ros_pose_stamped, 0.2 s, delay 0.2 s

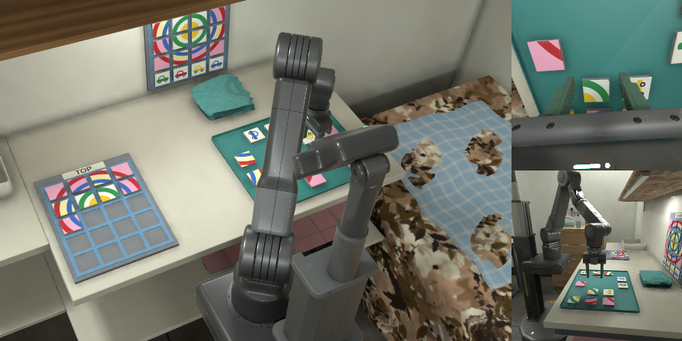R 436 -362 76, 0 1 -100, 100 4 0, 58. Base. Camera -678 526 1473, 57 -37 -74, -47 -88 7
pose: {position: {x: 0.4355, y: -0.3620, z: 0.0757}, orientation: {x: -0.694, y: -0.720, z: -0.002, w: 0.004}}
gripper: {position: 0.0575}
base: {forward: 0.0000, left: 0.0000, turn_left: 0.000}

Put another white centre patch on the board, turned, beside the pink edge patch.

pose: {position: {x: 0.4321, y: -0.4120, z: 0.0454}, orientation: {x: -0.711, y: -0.703, z: 0.000, w: -0.001}}
base: {forward: 0.0000, left: -0.0001, turn_left: 0.000}
